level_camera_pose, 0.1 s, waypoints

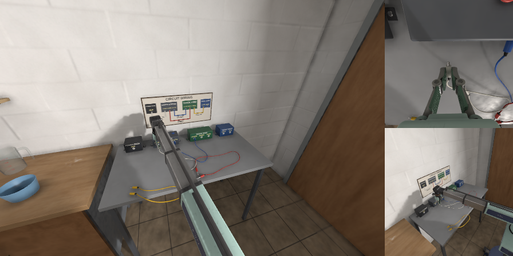R -259 617 811, -1 100 3, 95 0 31, 10. Base. Camera 1520, 0 49 87, 100 0 0
R435654453499600503595500531010 B500500500

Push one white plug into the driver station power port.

R430659459499600503596500529000
